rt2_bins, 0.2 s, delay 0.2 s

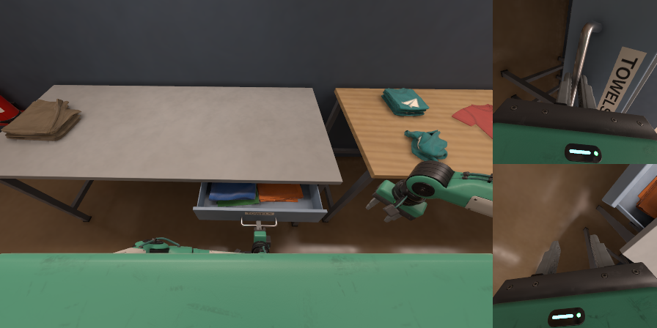R 351 -441 950, -1 0 -100, 70 71 -1, 50. L 391 -57 684, 86 -1 -51, 51 0 86, 12. Base. Head 0 54. Camera 125 -2 1541, 58 0 -81, 0 -100 0

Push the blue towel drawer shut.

0 128 128 128 128 128 128 138 144 128 128 128 128 128 255 128 128 128 128 128
